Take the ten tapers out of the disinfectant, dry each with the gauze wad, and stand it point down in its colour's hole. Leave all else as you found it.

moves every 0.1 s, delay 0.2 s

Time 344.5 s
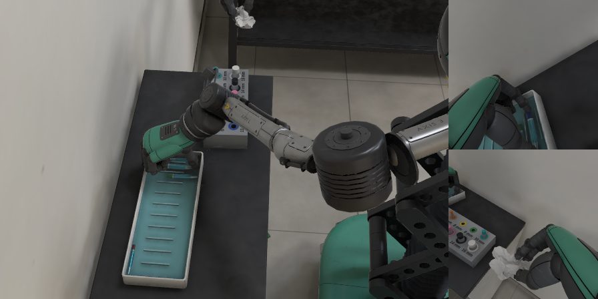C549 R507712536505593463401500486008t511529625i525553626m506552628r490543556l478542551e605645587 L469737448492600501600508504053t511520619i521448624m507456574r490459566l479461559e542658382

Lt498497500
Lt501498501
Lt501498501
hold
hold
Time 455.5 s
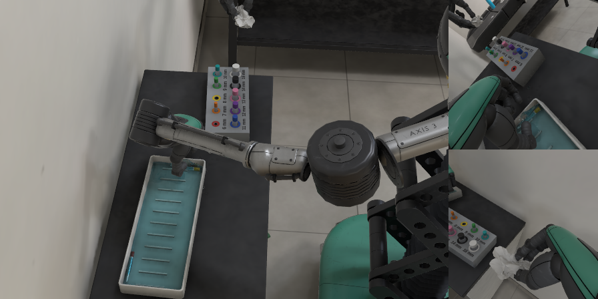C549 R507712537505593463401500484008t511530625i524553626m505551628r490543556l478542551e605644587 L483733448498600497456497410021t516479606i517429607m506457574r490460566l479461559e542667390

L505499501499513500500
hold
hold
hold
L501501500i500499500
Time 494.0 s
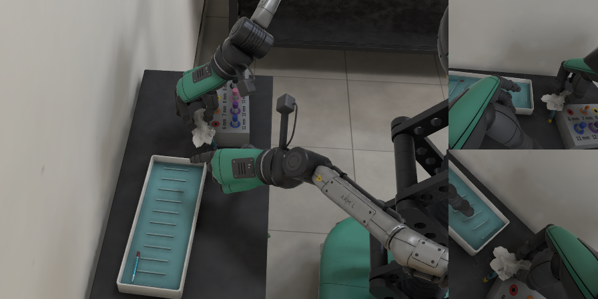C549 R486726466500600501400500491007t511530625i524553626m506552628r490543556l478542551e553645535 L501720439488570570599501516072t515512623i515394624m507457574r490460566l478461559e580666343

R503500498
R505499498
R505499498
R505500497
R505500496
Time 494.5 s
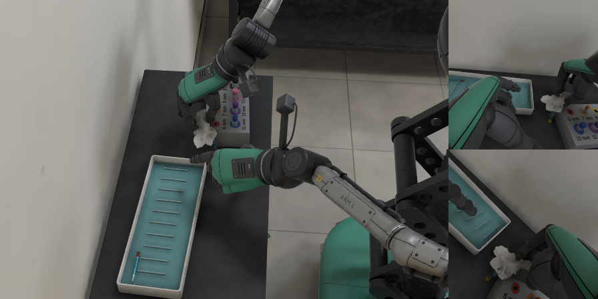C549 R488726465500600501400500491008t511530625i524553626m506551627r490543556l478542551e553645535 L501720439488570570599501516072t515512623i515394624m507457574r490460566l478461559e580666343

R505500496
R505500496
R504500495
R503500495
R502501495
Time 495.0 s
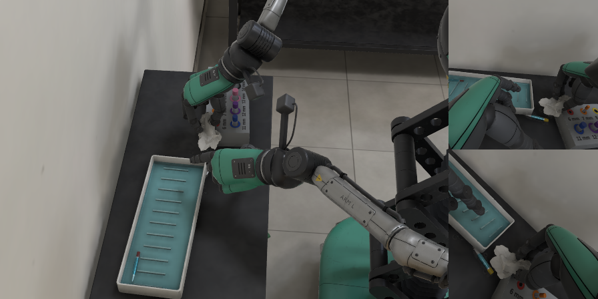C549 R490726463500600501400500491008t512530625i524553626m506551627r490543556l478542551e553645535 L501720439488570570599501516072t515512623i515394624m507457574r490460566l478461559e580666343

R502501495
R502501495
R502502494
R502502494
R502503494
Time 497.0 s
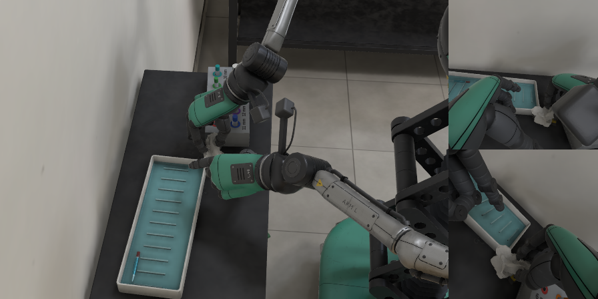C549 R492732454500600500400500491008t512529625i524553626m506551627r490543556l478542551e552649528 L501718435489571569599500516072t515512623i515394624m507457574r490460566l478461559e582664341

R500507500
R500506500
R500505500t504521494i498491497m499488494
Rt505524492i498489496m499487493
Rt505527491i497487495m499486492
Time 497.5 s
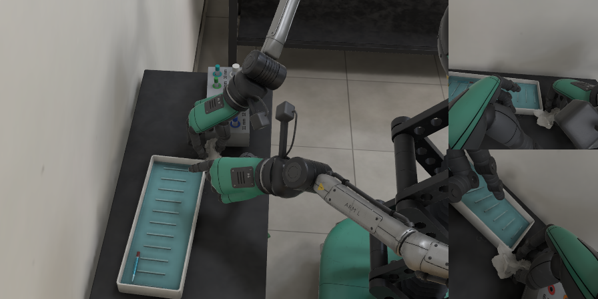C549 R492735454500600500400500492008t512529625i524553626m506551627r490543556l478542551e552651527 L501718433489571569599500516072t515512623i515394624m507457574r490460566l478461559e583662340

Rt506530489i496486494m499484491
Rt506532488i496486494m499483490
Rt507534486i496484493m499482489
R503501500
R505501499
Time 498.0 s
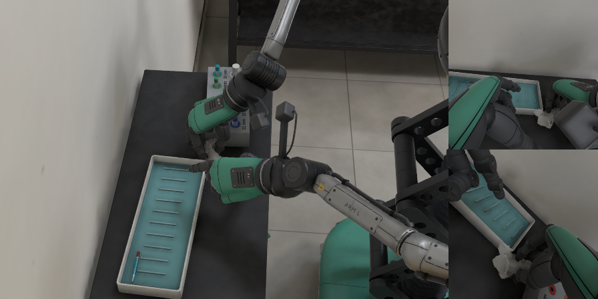C549 R492736454500600500400500492006t511531625i524552626m506551627r490543556l478542551e552651526 L501718433489571569599500516072t515512623i515394624m507457574r490460566l478461559e583662340

R506501499t507533487
R507502500i496485493
R508502500
R507501500
R507501500
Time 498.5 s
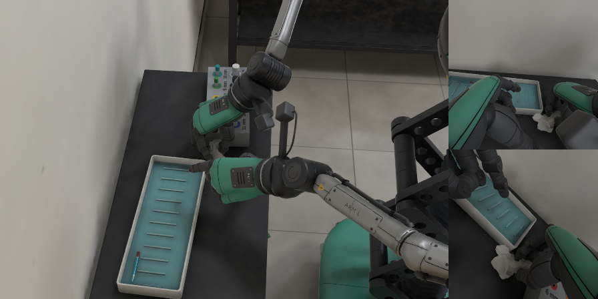C549 R495736454500600499400500491005t511531625i525551626m506551627r490543556l478542551e552651527 L501718433489571569599500516072t515512623i515394624m507457574r490460566l478461559e583662340

R507501500
R507501499
R508501499t508530489i495489495m498483491
R509502498t509532488i495488495m498482490
R508502498t509533487i495487494
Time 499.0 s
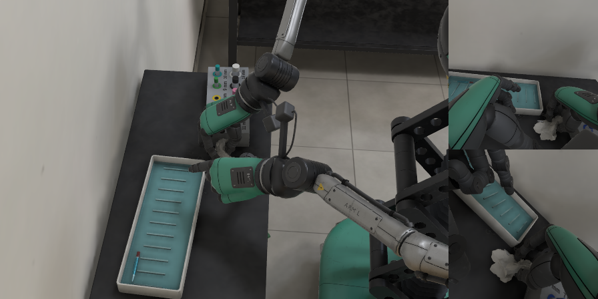C549 R498735453500600500400500492004t509531625i525550625m506551627r490543556l478542551e552650528 L501718433489571569599500516072t515512623i515394624m507457574r490460566l478461559e583662340

R508502497
R508502498
R508501498
R508500498t510529489i496489495m497483490
R508500498t509520494i497493497m497486492
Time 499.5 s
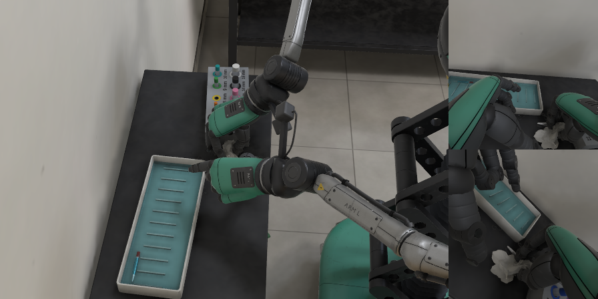C549 R501736452500600500400500492003t508532624i525550625m508552628r490543556l478542551e552650528 L501718433489571569599500516072t515512623i515394624m507457574r490460566l478461559e583662340

R507500498t509517496i497495498m498488493
R507499498
R506498498
R503496499
R501493500
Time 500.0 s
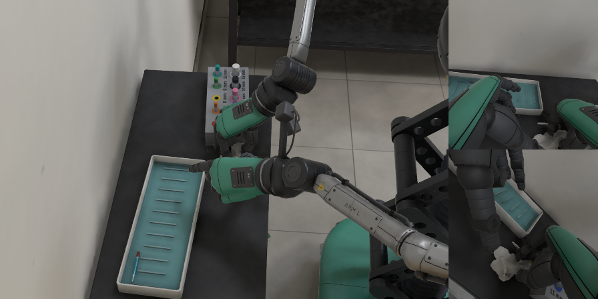C549 R506736451500600500400500492007t510530625i524552626m508552628r490543556l478542551e552650528 L501718433489571569599500516072t515512623i515394624m507457574r490460566l478461559e583662340

R500489501
R499486502
R498484503
R498482504
R498482504
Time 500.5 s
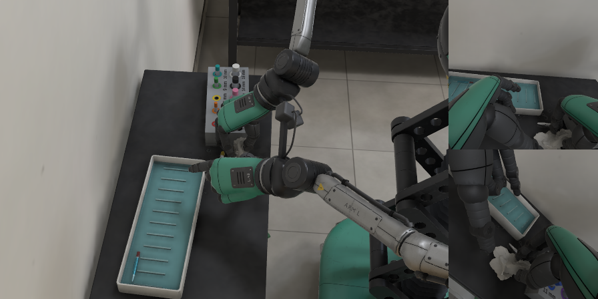C549 R506731452500600500400500491008t511529625i524552626m508551627r490543556l478542551e552648529 L501718433489571569599500516072t515512623i515394624m507457574r490460566l478461559e583662340

R498484504
R499491502
hold
hold
hold
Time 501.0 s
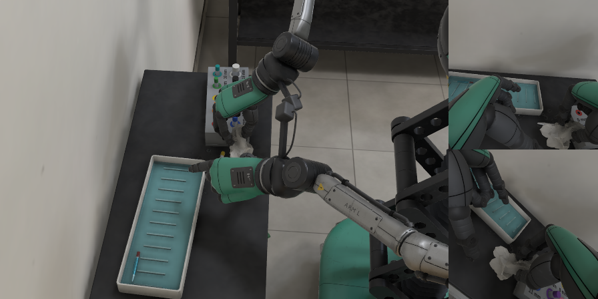C549 R505724453500600500400500492008t511529625i524552626m508551627r490543556l478542551e553643532 L501718433489571569599500516072t515512623i515394624m507457574r490460566l478461559e583662340

hold
hold
hold
hold
hold
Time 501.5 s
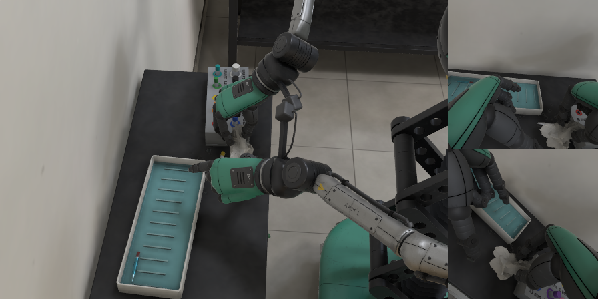C549 R505724453500600500400500492008t511529625i524552626m508551627r490543556l478542551e553643532 L501718433489571569599500516072t515512623i515394624m507457574r490460566l478461559e583662340

hold
hold
hold
hold
R500494503t505519495m498490495 Lt500490502i500505502
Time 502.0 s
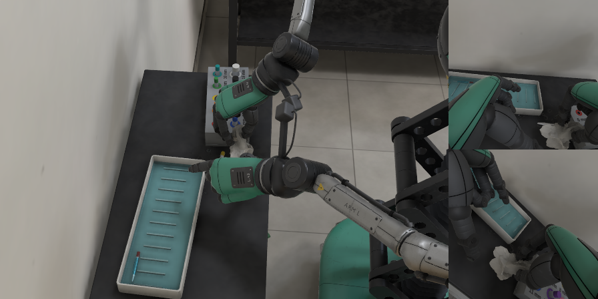C549 R505724453500600500400500492008t511529625i524552626m508551627r490543556l478542551e553643532 L501718433489571569599500516072t515512623i515394624m507457574r490460566l478461559e583662340

R500488506t505518495i499493497 Lt500485501i500511502
R500480511t505517496 L500500502498501499500t500485499i500511502
R501475515i499493498 L500500505495502499500t500490494i500512498
R501475523498499500500t504516496i498494498m498491495e510482525 L499500509490503499500t500490488i500510492
R501480532497499500500 L499500513487504498500t501489485i500511487
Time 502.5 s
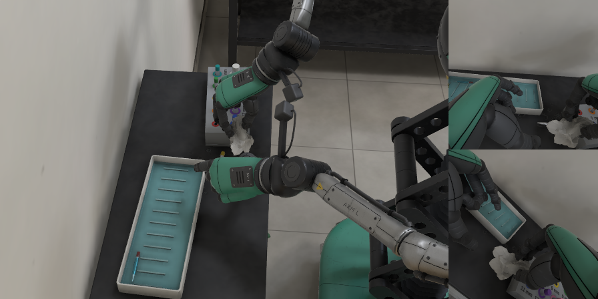C549 R505718456500600500400500491008t512529626i525553626m507551627r490543556l478542551e554641535 L501718433490572568599499515050t515496624i515406626m507457574r490460566l478461559e583662340

R501488543495499499500t504517496i497493497m499490495 L498501517482505498500t501490488i501511485
R501493551494499499500t504516496m500491496 L498502520478507498500t501488493i501510489
R501497557493499499500t504517496 L499503523476507498500t501488497i501510495
R501497557492498499500t503516496i499493498 L499503523476507499500t501488499i501509499e464508530
R502497557492498499500 L499504522477507500500t500496500i500503500
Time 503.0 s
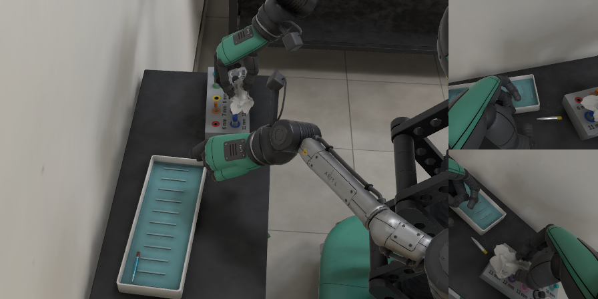C549 R506711476500600492401500490009t512528626i524554626m508551628r490543556l478542551e562635554 L500720440498590544600500506023t516479607i516425608m507457574r490460566l478461559e573666346

R502497556493499499500 L498505521477507500500t499503499i500501499r500500499l501500499
R502500557493499498500 L500508520478506500500t499508500i500502500r500500501l501500500
R501501557492498498500 L499509519480506501500t501501500i501505500
R501503557492498499500r500500501 L499511517481506501500r500500501
R501502556493499499500 L499510516482505502500t501496500i501504500
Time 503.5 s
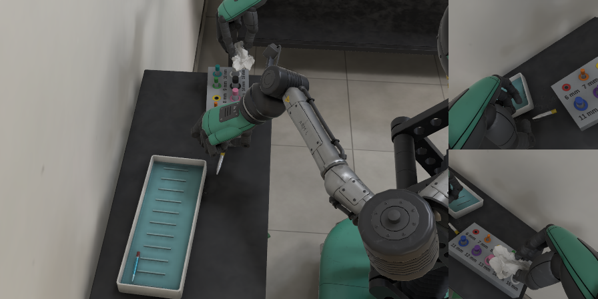C549 R506710505503598478401500487009t512529626i525554627m508552628r490543556l478542551e583638577 L499723449501600505600500494017t516477606i517432607m507457574r490460566l479461559e556670363

R502503556493499499500t504518496i497492497m497490495e531506514 L500508514485504502500t500496500i500502500
R502503553493499499500t504516496r500500499 L501507512488504502500t500496500
R501502542495499499500t504515496i498493497m498491495 L500506508491503501500t499500500i500501500
R501501529497499499500 L500503505494502501500t500498499i500504499m500500499r500500498l500500499e495497512
R501500515t503517496m500491495 Lt500499500i500500501m499500501r500500499l500500501
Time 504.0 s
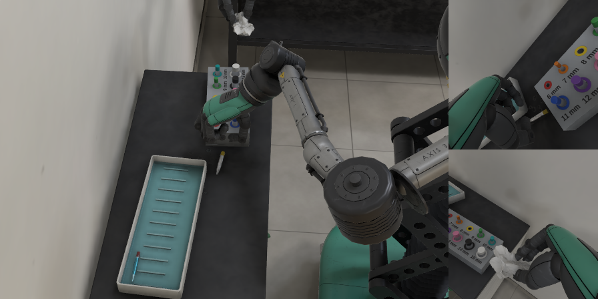C549 R507711532505594465401500485009t512528626i524554626m506551628r490543556l478542551e602642586 L499728456497598478599500485009t517471606i518436607m507457574r490460566l479461559e547673378

Rt503516496 L500500500t500498499i500501499m499500500l500501500
Rr500500501 Lt500499500i499498500m500499501r500500501l500500501
Rm499492496 Li500499500
hold
hold
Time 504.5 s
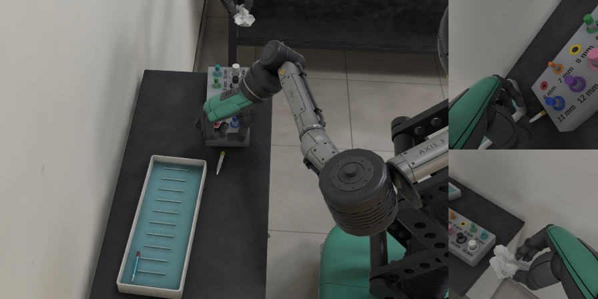C549 R507711538506593463401500485009t513528626i525554626m507551627r490543556l478542551e605644587 L499728456496597475599500484007t517469606i518437607m506457574r490460566l479461560e546672381

L500504499500501500500
L500508499
L500511498500502500500
L500512499500503500500
L500514498500503500500
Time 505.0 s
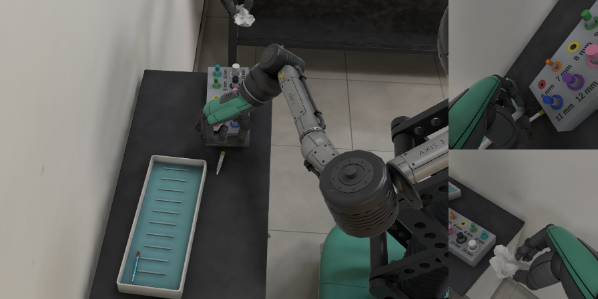C549 R507711538506593464401500484009t513528626i525554626m507551627r490543557l478542551e605644587 L499731456496597475599500483008t517469606i518437608m506456574r490460566l479461560e546673381

L500514498500503500500
L500514498500502500500
L500514498500502500500
L500512499500502500500
L500510499500502500500
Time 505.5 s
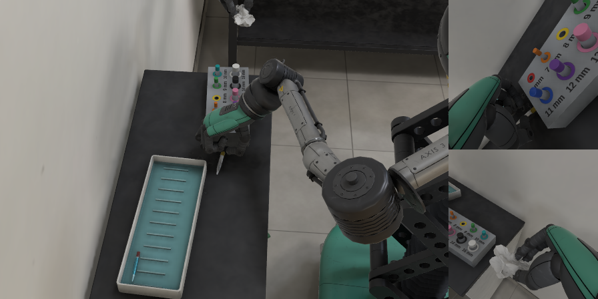C549 R507711538506593464401500484009t513528626i525554626m507551627r490543557l478542551e605644587 L499738455495597475598500479008t517469606i518437608m506456574r490460566l479461560e548675380

L500507500
L500504500
L500502500
L500502499
hold
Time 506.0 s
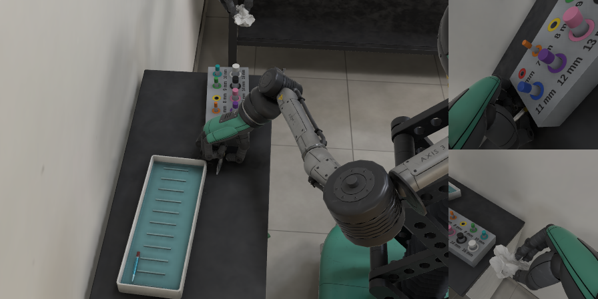C549 R507711538506593464401500484009t513528626i525554626m507551627r490543557l478542551e605644587 L498742455494597475597500476008t517469606i518437607m506456574r490460566l479461560e549677380

Li499499501
hold
hold
Lt500496500i500504501
hold
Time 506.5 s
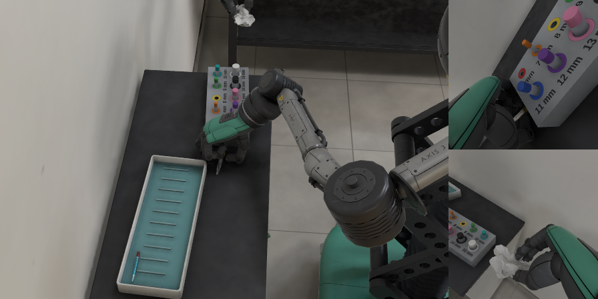C549 R507711538506593464401500484009t513528626i525554626m507551627r490543557l478542551e605644587 L498742455494597475597500476008t517469606i518437607m506456574r490460566l479461560e549677380

hold
L501501500t500498500i500504500
Li500504501
Lt500498501i500504501
L501501499t500498500i500504500
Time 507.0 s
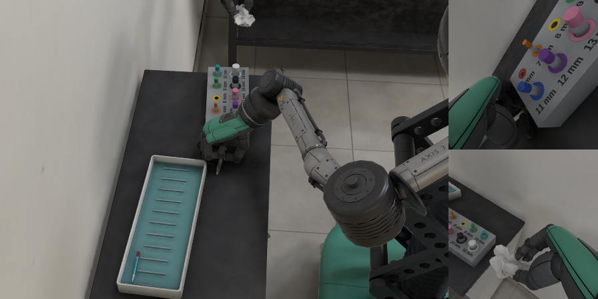C549 R507711538506593464401500484009t513528626i525554626m507551627r490543557l478542551e605644587 L498742455494597475597500476001t517465606i518442607m507456574r490460566l479461560e549677380

L501501499t500497500i500505500
Lt500501499i500501500
Lt501498498i501502498m500500498r500500498l500500498
Lt501496497i501503497m500500497r500500497l501500497
Lt501496498m500500497r500500497
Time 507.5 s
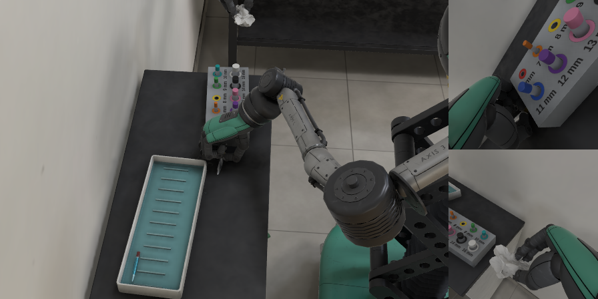C549 R507711538506593464401500484009t513528626i525554626m507551627r490543557l478542551e605644587 L498742455494597475597500476000t517464607i519445608m507456574r490460566l479461560e549677380

L500500500i500504499m500500497r500500497l501500497
Lt500496498m500500497r500500497
Lm500500497r500500497l500500498
Lm500500497r500500497l500500498
hold
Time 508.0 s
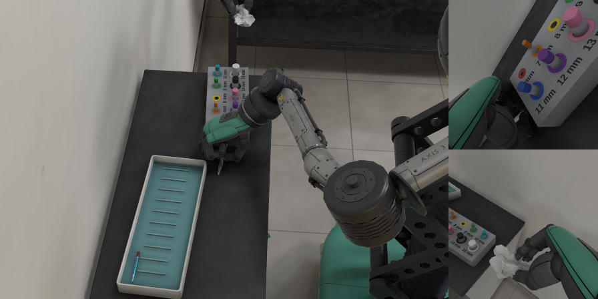C549 R507711538506593464401500484009t513528626i525554626m507551627r490543557l478542551e605644587 L499742455494597475597500476000t517464606i519445607m507456569r490460561l479461556e549677380

Lm500500497r500499497l500499498
hold
Lm500500497l500499498
Lm500499498r499499499
Lt500498499i500502499m500499499r499498500l500499499
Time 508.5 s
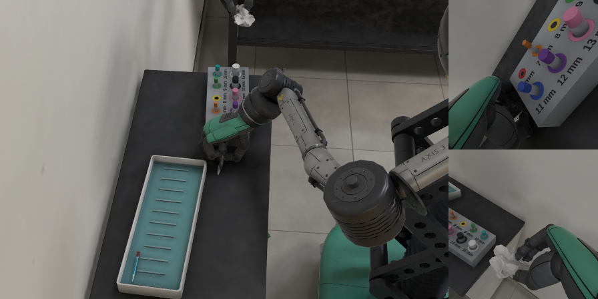C549 R507711538506593464401500484009t513528626i525554626m507551627r490543557l478542551e605644587 L498742455494597475597500476000t517464606i519445607m507456565r491459558l479460553e549677380

Lm500500502r499499501l500500501
L500499500m500501503r500500502l500500502
Lm500501503r500500502
L500497500
L500494500
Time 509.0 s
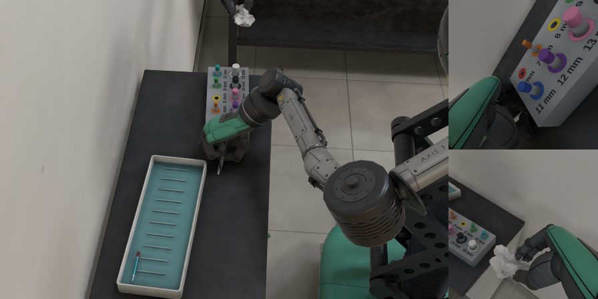C549 R507711538506593464401500484009t513528626i525554626m507551627r490543557l478542551e605644587 L499742455494597475597500477000t517464606i519445607m507456566r490458559l478459553e549677380

L500490500
L500486500
L501483500m500500501r500501501l501501501
L501482500
L500481500500501500500
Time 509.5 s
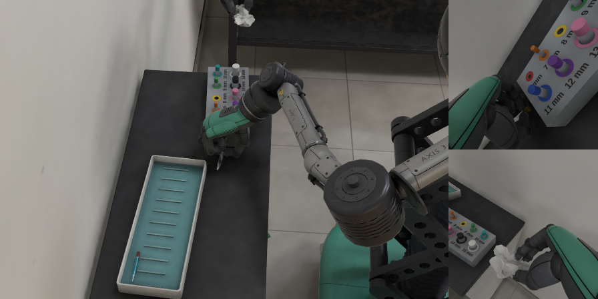C549 R507711538506593464401500484009t513528626i525554626m507551627r490543557l478542551e605644587 L498737455494597475597500476000t517464606i519445607m507456567r490458559l478459554e548676379

L500481500
L500482500500505500500
L500485502501512499500
L500488502502521498500e504487483
L499491502502530498500e506485478
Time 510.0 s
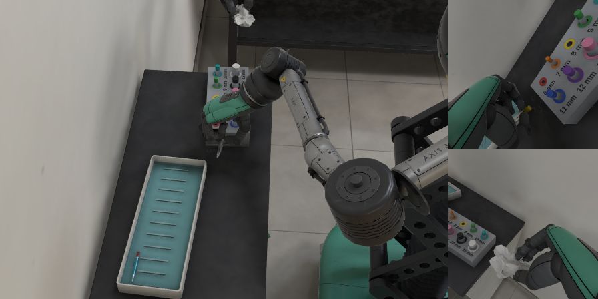C549 R507711538506593464401500484009t513528626i525554626m507551627r490543557l478542551e605644587 L499728455493597475596500471000t517464606i519445607m507456568r490459560l479460555e548672377

L499493503502536497500e508485477
L499494504502540496500e507486481
L498494504502541496500t501497499i501503499m500500499r500499499
L498495504501541496500t501496499l500499499
L498495504501540495500t501496498i501504498m500499498r500499498l500499498
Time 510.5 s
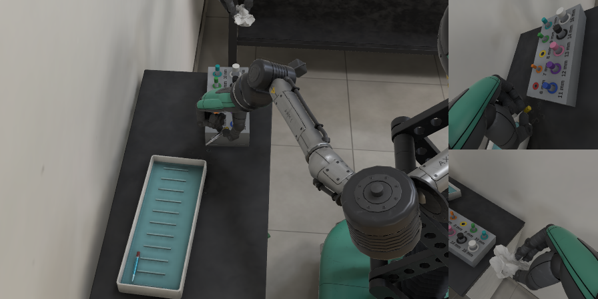C549 R507711538506593464401500484009t513528626i525554626m507551627r490543557l478542551e605644587 L498724457486598484564496423000t517464606i519445607m507456568r490459560l479460555e551665368

L498497504500540495500t500495498m500499498r500499497
L498498505500540496500m500500497l500499498
L499500505499541496500t501495498i501505498m500500498r500499498
R500500500499499500500 L499500505498541496500m500500498l500499499
L499500505497541497500
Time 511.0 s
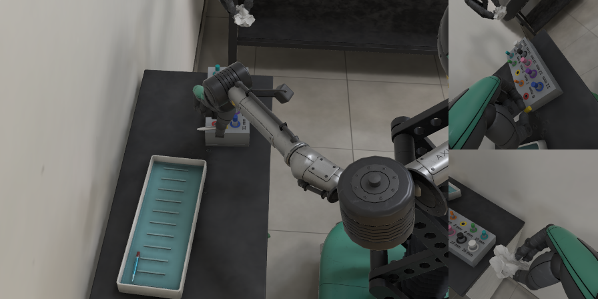C549 R507711538506593464401500484009t513528626i525554626m507551627r490543557l478542551e605644587 L497723459486599493498493400000t517464606i519445608m507456564r490458557l478459552e549663370

R500500500500500500500 L499500506497541498500
L499500506497541498500e485496543
L499500505496541499500e486493546
L499500505496540500500e489492547
L499502505496539500500
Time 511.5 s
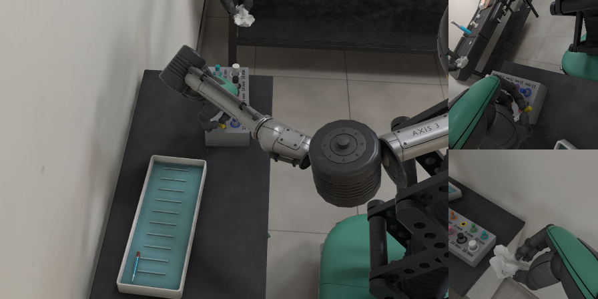C549 R507711538506593463401500484009t513528626i525554626m507551627r490543557l478542551e605644587 L496723462488599497431490428000t518464607i520446608m507456563r490457557l478458551e541664387

L499502504496538501500
L499502503496532501500
L499501503497523501500
L500501502498513501500i500504497
L500500500499506501500t501497499i500502498m500500501
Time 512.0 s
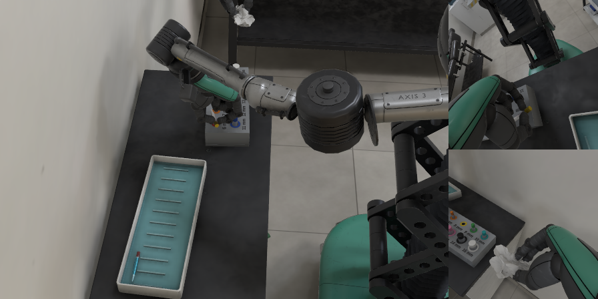C549 R507711538506593463401500484009t513528626i525554626m507551627r490543557l478542551e605644587 L496724464487599499402487484000t518464607i520446608m507456563r490457557l478458551e538661410

L500500499m500500503r500501502l501501502
Lr500501503
Lm500500503l501501502
L500502499504503499500
L499505498511508498500
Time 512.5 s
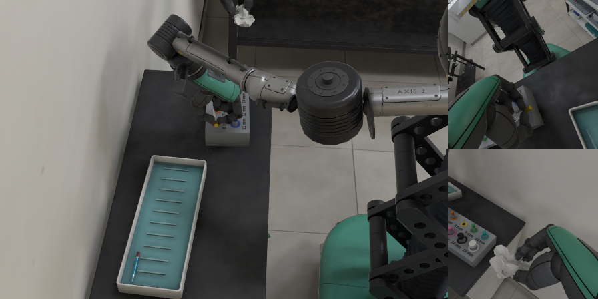C549 R507711538506593463401500484009t513528626i525554626m507551627r490543557l478542551e605644587 L495724465486599499401486492000t518464607i520446608m507456566r490458559l479459553e538661413

L498508497515510497500
L498510497513509497500
L499511499508506498500
L500510500
L500508501
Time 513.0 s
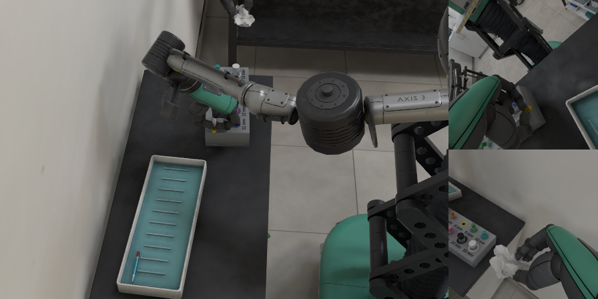C549 R507711538506593463401500484009t513528626i525554626m507551627r490543557l478542551e605644587 L495727464491598518400491503000t518464607i520446608m507456567r490458560l479459554e539664411

L500505500
L500504500
L500502499
hold
L501500500
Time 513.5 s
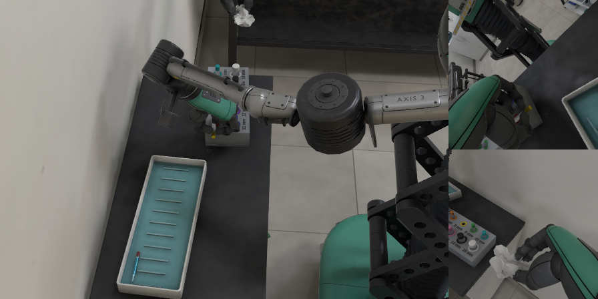C549 R507711538506593463401500484009t513528626i525554626m507551627r490543557l478542551e605644587 L495731465492598520401491504000t518464607i520446608m507456567r490458560l479459554e539665413

hold
L500500500
hold
hold
Lt500499499i500501499
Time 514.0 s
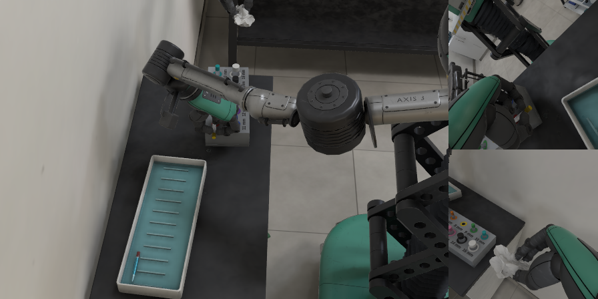C549 R507711538506593463401500484009t513528626i525554626m507551627r490543557l478542551e605644587 L495731465492598520401491504000t518464607i520446608m507456567r490458560l479459554e539666413

Lt499500500i500501500
Lt500501500i500499500
Lt500502500i500498500
Lt501503500i500497500
Lt500504500i499495500m500500501r500500501l500500501
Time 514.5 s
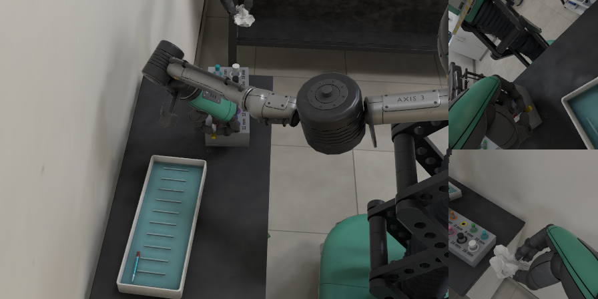C549 R507711538506593463401500484009t513528626i525554626m507551627r490543557l478542551e605644587 L495731465492598520401491504000t518465607i520445608m507456567r490458560l479459554e539666413

Lt500506501i499492500m500501504r500500502l500501502
Lt500504500i499493500m500501505l500501504
Lt499502499i499496500m499500505r500500502l500501504
Lr500500502l501501503
Lm500500502l500500502
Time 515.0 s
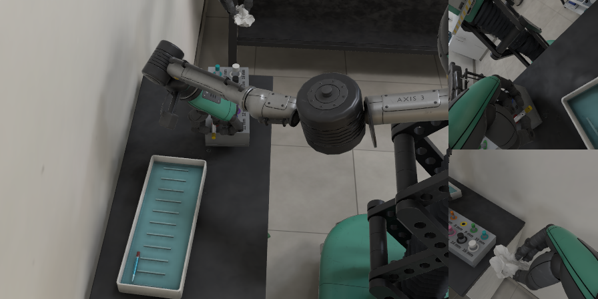C549 R507711538506593463401500484009t513528626i525554626m507551627r490543557l478542551e605644587 L495731465492598520401491504009t518471607i518436608m507457571r490458561l478460557e539666413

L500498500r500500502
L500494500m500500501l500500501
L500490500r500501501
L501485499r500501501
L501479499500499500500e496489491
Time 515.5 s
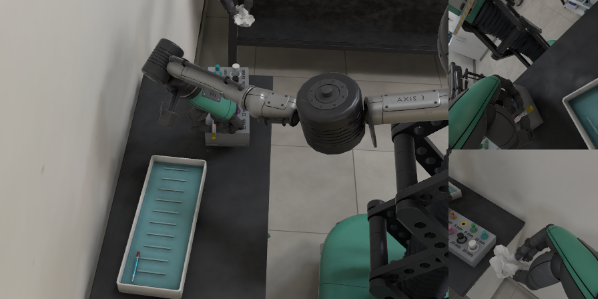C549 R507711538506593463401500484009t513528626i525554626m507551627r490543557l478542551e605644587 L495730465492598520401491504010t517471606i518435608m506456574r490458564l478461560e539665413

L501478498499492499500r500501501
L501482495497481498500
L502487492496471497500
L502490490495465497500
L502492489495462496500e504500463
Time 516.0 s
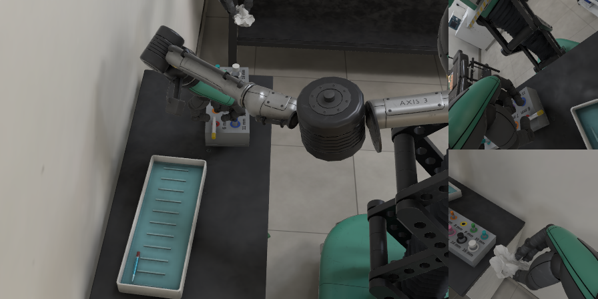C549 R507711538506593463401500484009t513528626i525554626m507551627r490543557l478542551e605644587 L495721463490598515401492487010t517471606i518435608m506456574r490460566l478461560e538662406

L502493489496461494500e506499463
L502493489496461494500e508499464
L502493489497461493500e510500465
L502492489498460493500e512499464
L502493488499460493500e514498464
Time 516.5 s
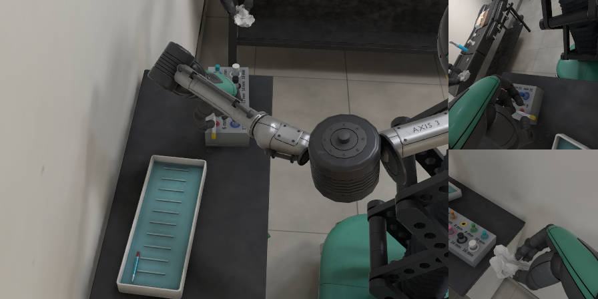C549 R507711538506593463401500484009t513528626i525554626m507551627r490543557l478542551e605644587 L496717457492600500431495428010t517471606i518435608m506456574r490460566l478461560e541662388

L501493488500461493500e516497465
R500499500 L501493487501461493500
L502495488501461492500
L501497488502462490500
L500500489503463488500
